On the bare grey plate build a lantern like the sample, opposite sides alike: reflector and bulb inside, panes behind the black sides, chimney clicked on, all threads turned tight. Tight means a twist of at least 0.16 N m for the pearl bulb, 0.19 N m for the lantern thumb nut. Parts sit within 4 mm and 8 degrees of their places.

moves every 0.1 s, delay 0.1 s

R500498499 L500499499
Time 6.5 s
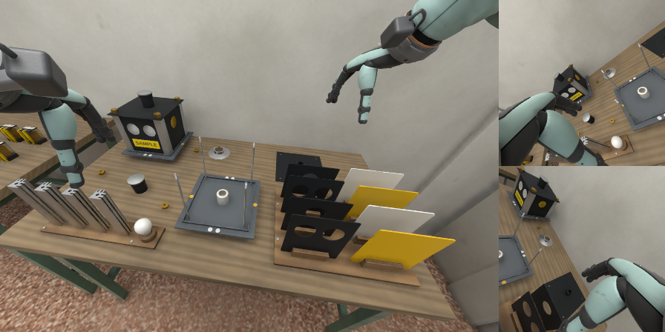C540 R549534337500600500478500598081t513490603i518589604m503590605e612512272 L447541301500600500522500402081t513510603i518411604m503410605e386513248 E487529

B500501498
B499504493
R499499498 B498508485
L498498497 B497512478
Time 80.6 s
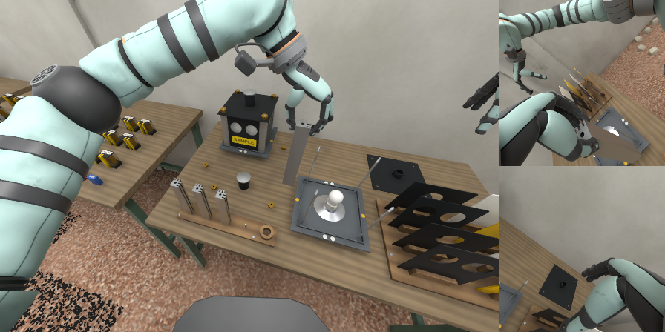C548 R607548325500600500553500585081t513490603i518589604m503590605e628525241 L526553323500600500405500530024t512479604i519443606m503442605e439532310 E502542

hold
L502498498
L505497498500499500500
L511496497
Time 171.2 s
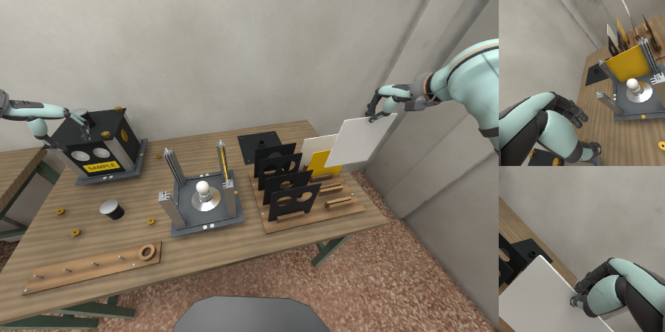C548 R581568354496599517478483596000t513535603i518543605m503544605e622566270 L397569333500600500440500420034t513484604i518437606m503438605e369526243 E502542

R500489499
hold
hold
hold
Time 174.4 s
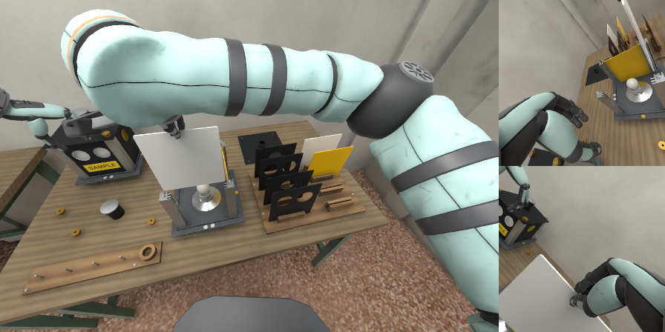C548 R463556323496598519478481596000t513535603i518543605m503544605e544530304 L397569333500600500440500420034t513484604i518437606m503438605e370526243 E502542

R501500498
hold
hold
hold
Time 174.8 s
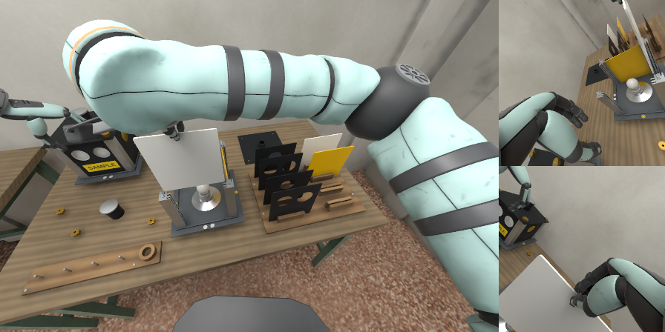C548 R463557323496598519478480596000t513535603i518543605m503544605e543531304 L397569332500600500440500420034t513484604i518437606m503438605e370526243 E502542

hold
R502498499
R503498499
hold
hold
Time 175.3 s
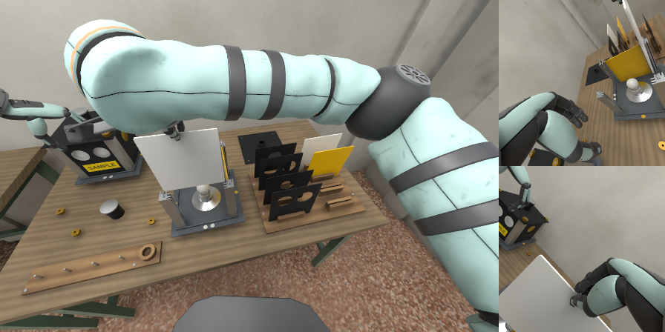C548 R463557323496598519478480596000t513535603i518543605m503544605e544531304 L397569332500600500440500420034t513484604i518437606m503438605e370526243 E502542

hold
R502500498500499500500
R502502498
R502505498500499500500
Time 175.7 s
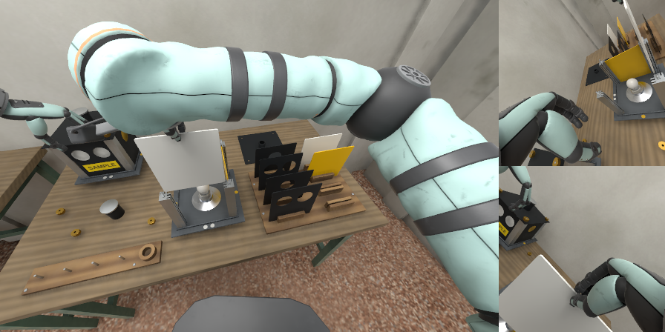C548 R463557323496598519477480595000t513535603i518543605m503544605e544531304 L397569332500600500440500420034t513484604i518437606m503438605e370526243 E502542

R502506498500498500500
R502506498
R501506498
R501504499t506537474i497471480m502483489
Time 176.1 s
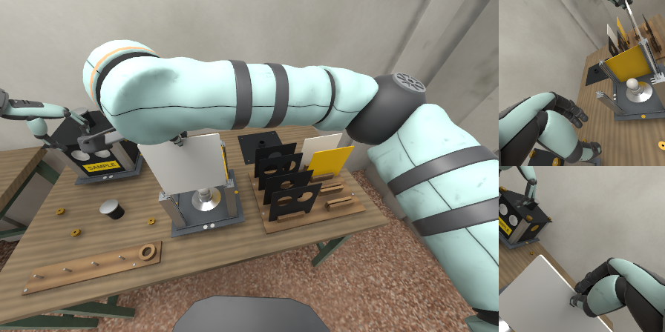C548 R464561323495598519476480595000t513535603i518543605m503544605e545534305 L397569332500600500440500420034t513484604i518437606m503438605e370526243 E502542

R501502499
hold
R502499498
hold
hold
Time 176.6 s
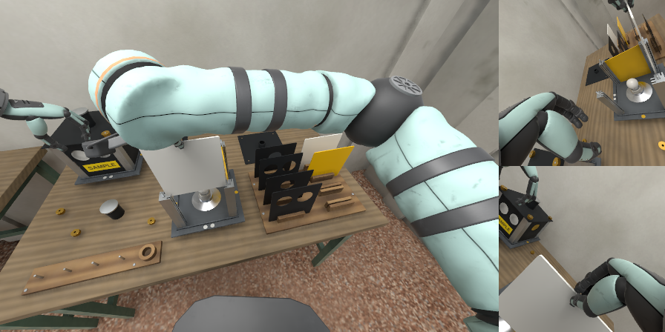C548 R464562323495598519476480595000t513535603i518543605m503544605e545535305 L397569332500600500440500420034t513484604i518437606m503438605e370526243 E502542

R501510499
R500524499
R500535499e499528503
R501543498
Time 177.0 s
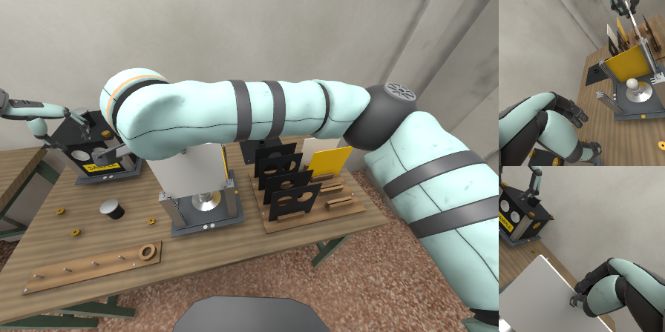C548 R464566323496598519476480595000t513535603i518543605m503544605e545538306 L397569332500600500440500420034t513484604i518437606m503438605e370526243 E502542

R501547498500500499500
R501548498
R501545498
R501540498
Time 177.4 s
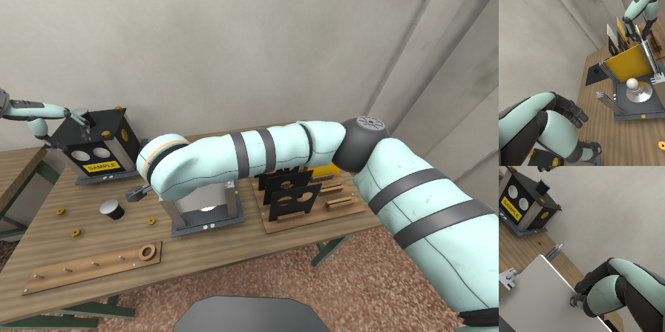C548 R463589323497598519476481595000t513535603i518543605m503543605e545552306 L397569332500600500440500420034t513484604i518437606m503438605e370526243 E502542

R501530498
R501519499
R501512499
R501507499
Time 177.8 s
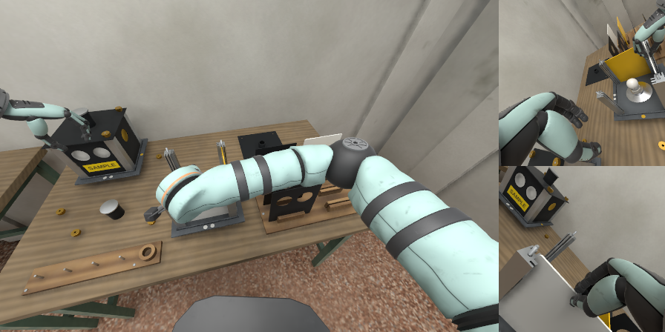C548 R463603323497598519476481595000t513535603i518543605m503543605e545561305 L397569332500600500440500420034t513484604i518437606m503438605e370526243 E502542

R501503498
hold
hold
Rt505537475m502482488
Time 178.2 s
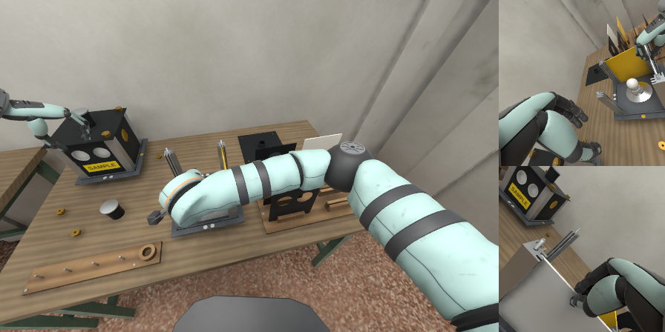C548 R463606322496598519476481595000t513535603i518543605m503543605e545563305 L397569332500600500440500420034t513484604i518437606m503438605e370526243 E502542

R501498499t503529483i498477486m501486491
Rt501511496i499491497m501495498
R501499499t500499500i500501500m500501500
Ri500501500
Rt500499499i500502499m499502499
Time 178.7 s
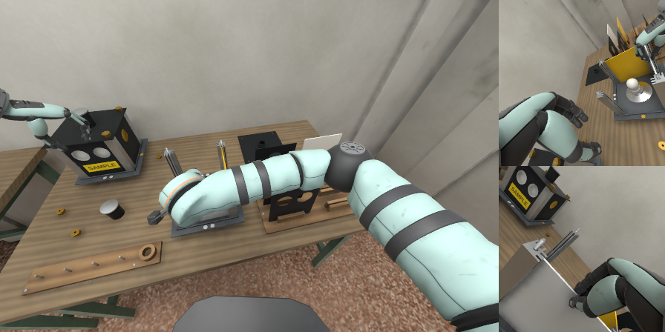C548 R463606323496598519476481595000t513533604i518544606m504544606e545563305 L397569332500600500440500420034t513484604i518437606m503438605e370526243 E502542

R501497499t500499499i500502499m499502499
R501493499t500495500i500506500m499507500
R501482499t500493500i500508500m500507500
R503472499t500495501i500505500
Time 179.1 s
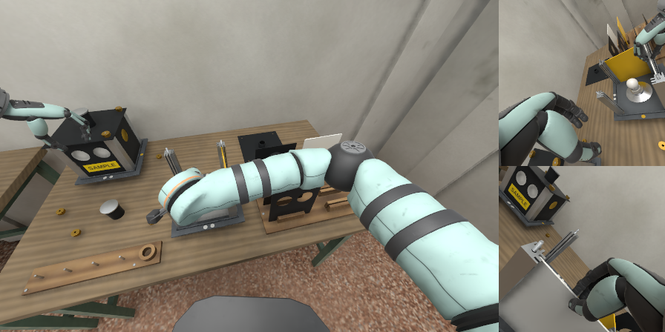C548 R463604323496598519476481595007t513529603i518549605m503549605e545562305 L397569332500600500440500420034t513484604i518437606m503438605e370526243 E502542

R511467503t500498501
R521469508t500499500i500501500m501502500
R535479513t500499500
R546491518500501500500
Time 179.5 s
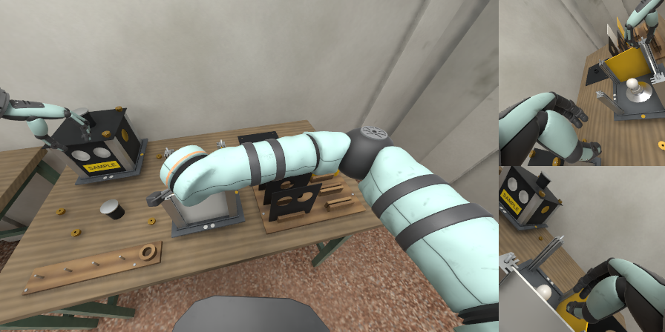C548 R468592324496598519475481595014t513526604i518552605m503553605e550555307 L397569332500600500440500420034t513484604i518437606m503438605e370526243 E502542

R551497521
R552499521
R551499520
R551499520
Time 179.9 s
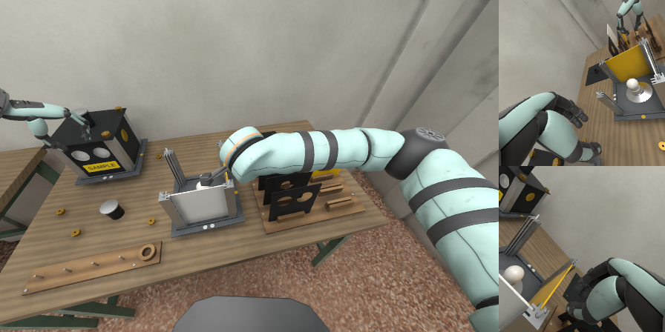C548 R491590334496598519476481595016t513525604i518553605m504554605e571556306 L397569332500600500440500420034t513484604i518437606m503438605e370526243 E502542

R551500521499501500500
R552501521
R551502521
R551502521
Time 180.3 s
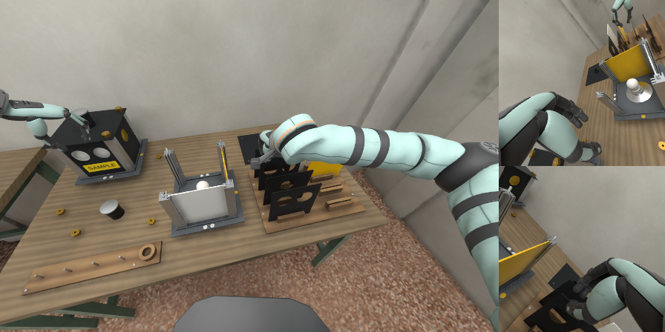C548 R514591344496598518477482596016t513525604i518553605m504554605e592558299 L397569332500600500440500420034t513484604i518437606m503438605e370526243 E502542

R551502521
R551502520500501500500
R552503520
R551503520
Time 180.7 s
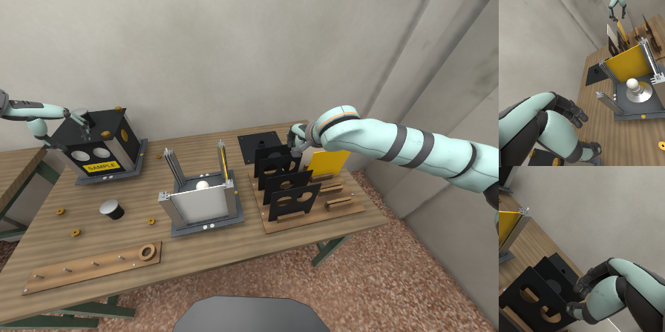C548 R533593352496598518477482596016t513525604i518553605m504554605e607558289 L397569332500600500440500420034t513484604i518437606m503438605e369526243 E502542

R551502521500501500500e519494481
R551502521
R551502520
R550505519
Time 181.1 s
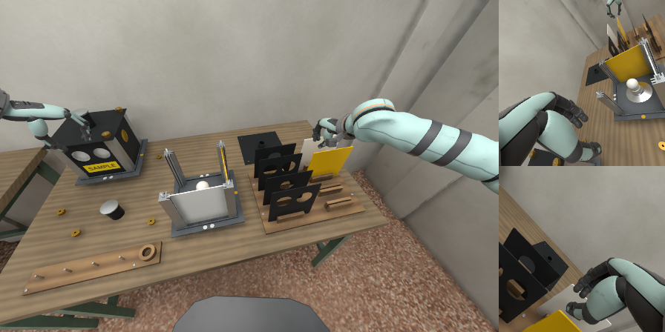C548 R555594362496598517478482596016t513525604i518553605m504554605e616556280 L397569333500600500440500420034t513484604i518437606m503438605e369526243 E502542

R544512518
R535520514500501500500
R521522508
R509520503
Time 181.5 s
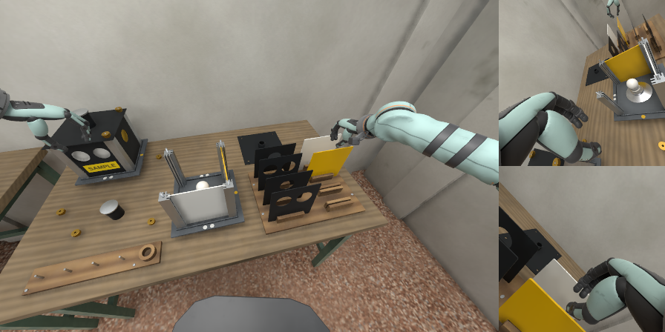C548 R575602370496598517479483596016t513525604i518553605m504554605e619558276 L397569333500600500440500420034t513484604i518437606m503438605e369526243 E502542

R502512499
hold
hold
R500498499
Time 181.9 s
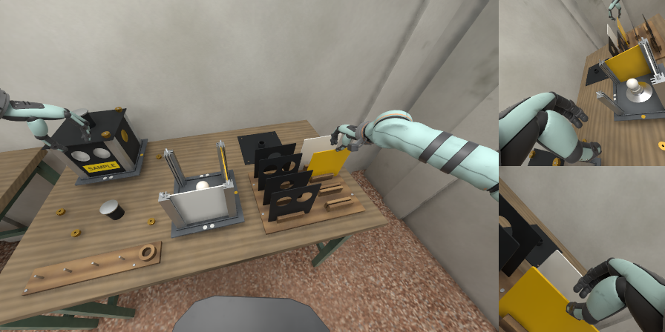C548 R576606370496598517479482596016t513525604i518553605m504554605e619561276 L397569333500600500440500420034t513484604i518437606m503438605e369526243 E502542

hold
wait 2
R499499499
hold
R500498499
